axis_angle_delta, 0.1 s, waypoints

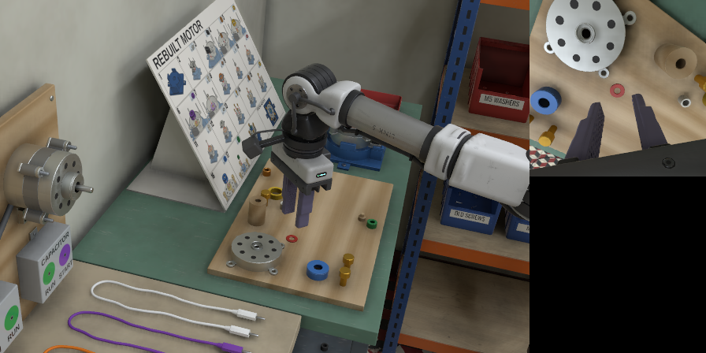R 708 210 66, 0 0 -100, 64 -77 0, 32. Camera 635 1193 737, 11 -84 -53, -98 -18 8

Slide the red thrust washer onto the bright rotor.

position: 0.0 0.1 -1.3; rotation: 0.55 -0.30 0.78 0.9
